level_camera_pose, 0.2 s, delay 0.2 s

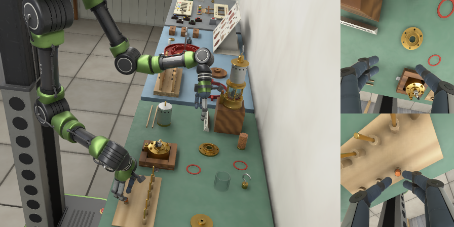R -88 1003 1012, 0 100 0, -52 0 -85, 20, tips 0 -19 145, 12 18 146, -12 18 146. L 203 880 1411, 0 100 0, 10 0 -99, 74, tips 0 46 145, 12 -45 147, -12 -45 146. Base. Camera 1901, 4 54 84, 100 -8 0
R478751503500600500448500415020t500500500i500500500m500500500 L551720603500600500510500401074t500500500i500500500m500500500 B500500500

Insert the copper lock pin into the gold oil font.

R478756503500600500448500415021 L551720603500600500510500401075
